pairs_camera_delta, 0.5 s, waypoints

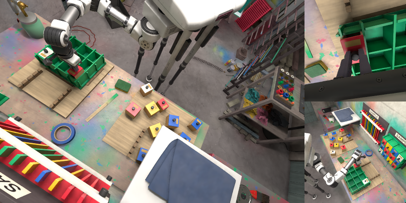R -420 -183 749, -21 30 93, -84 -55 -1, 16. Base. Camera 1753, 22 -35 -91

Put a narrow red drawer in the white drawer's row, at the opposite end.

position x=-6 y=+10 z=+32 rotation rx=-2.2 ry=-1.6 rz=-0.1 grip=-16 | base forward=+0 left=+0 turn_left=+0.0
